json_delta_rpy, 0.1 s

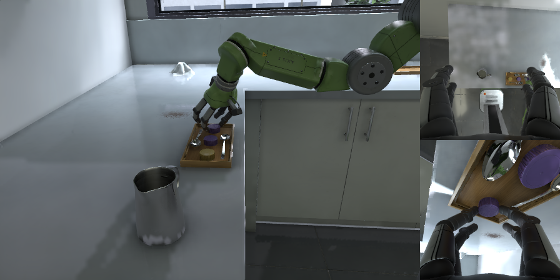R 554 -295 886, 32 -38 -87, 77 64 0, 33, tips 18 -26 148, 18 23 148, -18 32 147, -18 -32 147. L 646 109 1385, 33 -5 -94, -1 -100 5, 126, tips 18 74 147, 18 -74 147, -18 -74 147, -18 74 147. Camera 457 552 1221, 11 -90 -42, -99 -10 -3

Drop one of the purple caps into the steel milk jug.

{"right": {"grip": 0.14}}
